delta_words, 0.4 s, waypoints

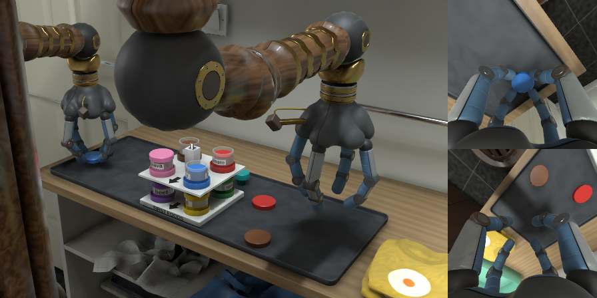R 193 448 844, 0 100 0, 58 0 82, 61, tips 0 -40 179, 41 0 179, 0 41 179, -41 0 179. L -325 533 1213, 0 100 0, -59 0 -81, 47, tips 0 34 178, 33 0 178, 0 -32 178, -33 0 178. Base. Camera 571, 0 39 92, 100 -1 0

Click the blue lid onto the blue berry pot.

R near 1 open 1t500500500i500500500m500500500r501500500 L right 18 up 71 near 17 close 15t500494497i490500496m500510496r510500496 B500500500
